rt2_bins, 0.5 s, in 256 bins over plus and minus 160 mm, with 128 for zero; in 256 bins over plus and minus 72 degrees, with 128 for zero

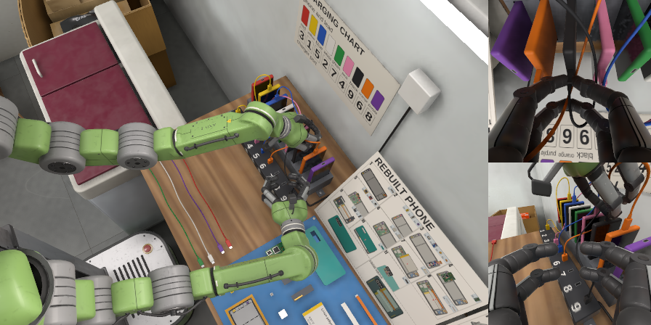R 649 -119 162, 39 89 -25, 92 -40 0, 24, tips 18 -20 130, 18 20 131, -18 20 130, -18 -19 130. L 779 -56 195, 66 -8 -75, 9 100 -2, 1, tips 18 8 146, 18 -9 147, -18 -5 145, -18 5 145. Base. Camera 366 -433 1172, 19 37 -91, 87 -49 -2

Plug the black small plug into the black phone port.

0 128 128 128 128 128 128 205 128 128 128 128 128 128 128 128 128 128 128 128 128 128 135 128 128 128 255 128 135 134 128 120 137 128 120 137 128 136 137 128 128 128
